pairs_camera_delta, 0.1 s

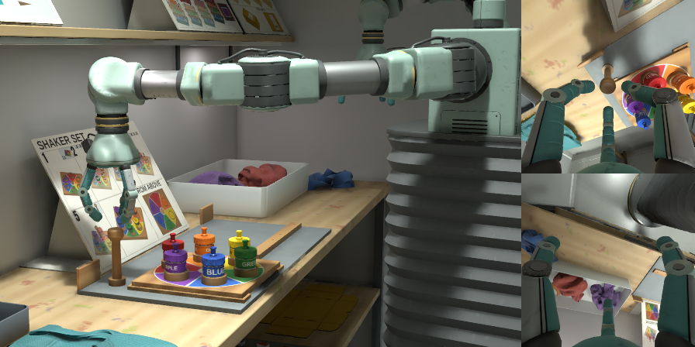R 302 -203 2087, 0 99 16, -50 14 -86, 142, tips 0 -82 147, 71 41 147, -71 41 147. L -267 72 1408, 0 99 17, 31 -16 94, 46, tips 0 31 146, 27 -15 147, -27 -15 147. Base. Camera 447, 0 -99 -16

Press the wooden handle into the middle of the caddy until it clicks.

R: position x=+0 y=+0 z=+0 rotation rx=-0.1 ry=+0.0 rz=+0.0 | L: position x=-1 y=+1 z=+0 rotation rx=-0.2 ry=-0.9 rz=+0.1 grip=+1 thumb thumb_x=+0 thumb_y=+0 thumb_z=+0 index index_x=+0 index_y=+0 index_z=+0 middle middle_x=+0 middle_y=+0 middle_z=+0 | base forward=+0 left=+0 turn_left=+0.0
